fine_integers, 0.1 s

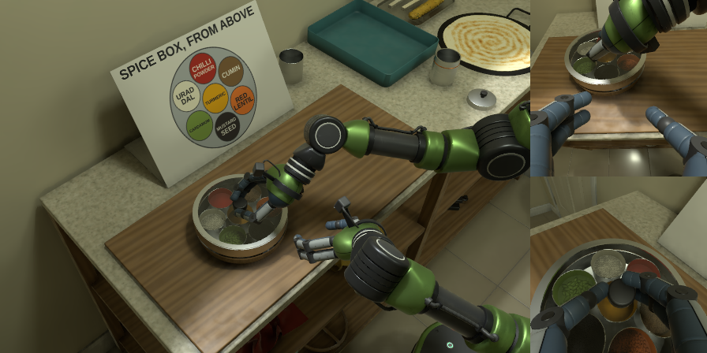R 691 149 101, 72 30 -63, 52 -83 20, 19, tips 0 -19 145, 12 12 145, -12 23 148. L 506 169 141, 74 -21 -64, -37 -92 -12, 62, tips 0 40 145, 12 -38 147, -12 -40 147. Camera 304 726 990, 32 -57 -76, -87 -48 -1
69096,14876,10143,-26425,-8970,-13189,1921,0,-1875,14477,1152,1217,14496,-1151,2295,14781,50569,16925,14110,27335,-6031,13107,6155,0,3967,14530,1152,-3836,14685,-1151,-3961,14692

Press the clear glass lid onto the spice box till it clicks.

69023,14854,11049,-26422,-8979,-13199,410,0,-975,14177,1151,1017,14396,-1151,995,14380,50519,16902,14118,27337,-6038,13122,6205,0,3907,14523,1151,-3848,14691,-1152,-3923,14689
